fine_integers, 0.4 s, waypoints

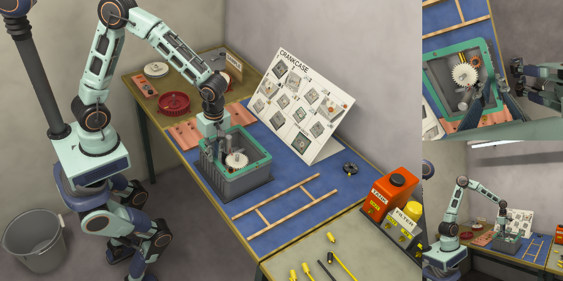R 341 -291 136, 0 -1 -100, -100 1 0, 15. Base. Camera -132 -1036 1061, 38 61 -70, 85 -53 0
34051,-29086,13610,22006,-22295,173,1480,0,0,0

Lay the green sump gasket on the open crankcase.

34048,-29094,12560,21994,-22303,103,854,1,-1,0
